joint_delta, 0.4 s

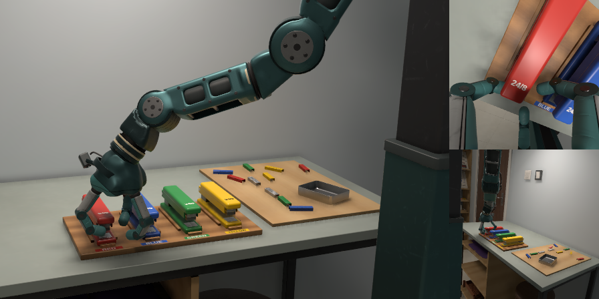R joints -62 22 48 25 -33 133, 290 418 32, 11 0 -99, 0 -100 0, 46, tips 0 -32 137, 27 16 136, -27 16 136. Torso joints 836. Base. Camera -759 659 473, 89 -38 -25, -39 -92 3

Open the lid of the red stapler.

R523469693450341560501t500500500i501500500m499500500 B500500500
